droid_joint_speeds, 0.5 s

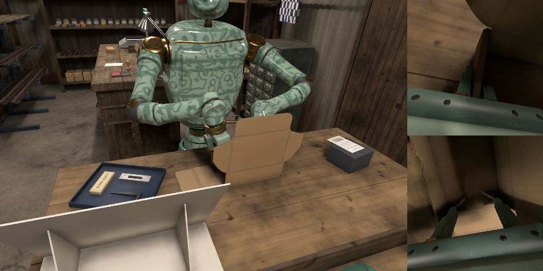R joints 64 26 -54 92 102 -116 2, 528 -105 76, 5 23 -97, 100 -2 5, 70. L joints 72 31 -90 106 52 -88 108, 546 97 26, 61 -4 -79, -5 -100 1, 14. Torso joints 288. Base. Camera 1201 -439 583, -82 31 -48, 35 94 2

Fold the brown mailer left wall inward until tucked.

[-0.01, 0.00, 0.00, 0.01, 0.00, 0.00, 0.00, 0.36, 0.07, 0.02, -0.01, 0.08, 0.08, -0.08, 0.05, 0.93, 0.002, 0.000, 0.000, 0.000]
